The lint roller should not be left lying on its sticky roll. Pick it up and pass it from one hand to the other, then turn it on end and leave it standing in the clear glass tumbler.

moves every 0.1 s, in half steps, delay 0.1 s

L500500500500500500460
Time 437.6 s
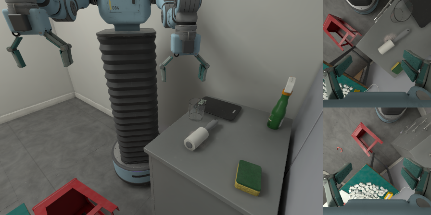C530 R414534370500600500599500511120e407495426 L519551382500600500599500511120e512503441

L504502502500504500460
R503504500499498498500 L512506503500510500460
R506508501500496497500 L525512506498518501460
R506512501500496497500 L537518509497526500460
R506514501499496496500 L546520510499532498478
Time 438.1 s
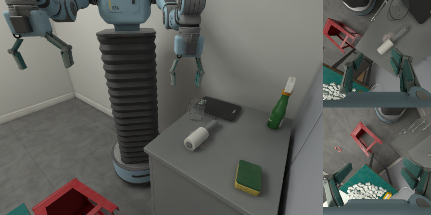C530 R415536370502600500599498514120e407496427 L524553383500600499600500498053e516505443

R507514499499494496500 L547522511499534498500
R507514499499494496500 L545520513499534498500
R507514502498494494500 L547518514498532497500
R506516501498496494500 L545518515498532497500
R506516501499496496500 L544518517499532498500
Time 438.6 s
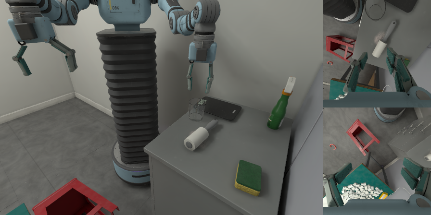C530 R417540370506600499598494519120e407499428 L537559387501600497594498467051e523510447

R507516502499494496500 L545516515499534496500
R508514501499494496500 L545516515499534496500
R507514499499496496500 L544514517499532496500
R506514501499496496500 L545512518499532496500
R506512501499496496500 L536510517499528496500
